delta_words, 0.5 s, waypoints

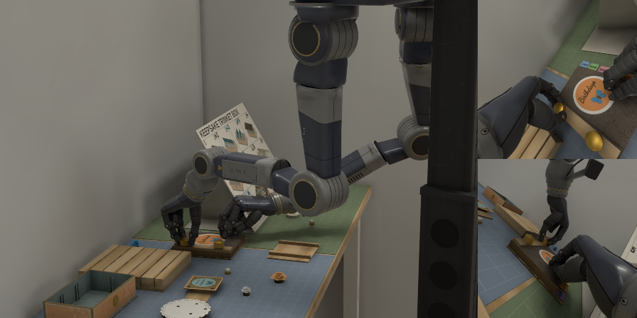R -43 652 1860, -64 75 -17, -73 -66 -18, 0, tips 15 49 121, 25 52 126, 7 53 126, -10 41 61, -22 40 56. L -141 639 1796, 0 100 -1, 73 -1 -69, 17, tips 17 -32 124, 23 -63 124, 6 -64 125, -10 -41 58, -21 -40 53. Base. Camera 678, -1 24 97, 100 2 0

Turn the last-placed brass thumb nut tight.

R right 1 down 9 away 2 tipaway 1 tipright 1t500498501i498493498m499493497r500500500l500500500 L left 4 near 1 cw 49 close 15t496485495i499505498m500508497r499498498l500499498 B500500500
